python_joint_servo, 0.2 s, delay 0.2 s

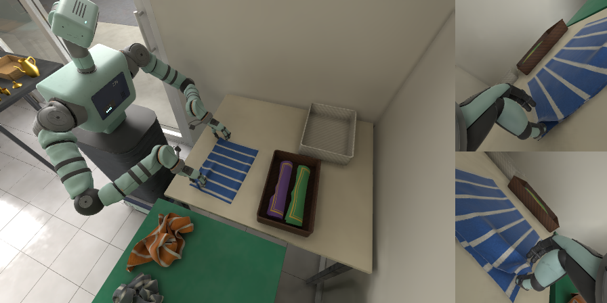R joints 54 45 -55 110 47 -93 99, 546 -128 28, 10 0 -100, 100 0 10, 35, tips 13 16 105, 18 63 105, 3 63 105. L joints 36 34 -36 112 31 -91 81, 547 143 28, 21 -1 -98, -98 0 -21, 35, tips 13 -16 105, 18 -63 106, 3 -63 105. Torso joints 177. Base. Camera 889 -484 838, -28 54 -79, 92 38 -7
right.servo_j([0.948, 0.784, -0.963, 1.919, 0.819, -1.617, 1.720])
right.gripper.move(0.035)
right.move_thumb(0.013, 0.016, 0.105)
right.move_index(0.018, 0.063, 0.105)
right.move_middle(0.003, 0.063, 0.105)
left.servo_j([0.637, 0.596, -0.622, 1.962, 0.540, -1.591, 1.406])
left.gripper.move(0.035)
left.move_thumb(0.013, -0.016, 0.105)
left.move_index(0.018, -0.063, 0.106)
left.move_middle(0.003, -0.063, 0.105)
torso.move(0.177)
base.move(0.000, 0.000, 0.000)

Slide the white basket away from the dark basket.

right.servo_j([1.025, 0.821, -0.916, 1.976, 1.015, -1.740, 1.752])
right.gripper.move(0.034)
right.move_thumb(0.012, 0.016, 0.105)
left.servo_j([0.677, 0.611, -0.561, 2.076, 0.651, -1.751, 1.439])
left.gripper.move(0.034)
left.move_thumb(0.013, -0.015, 0.105)
left.move_middle(0.003, -0.064, 0.105)
base.move(0.000, 0.000, 0.001)
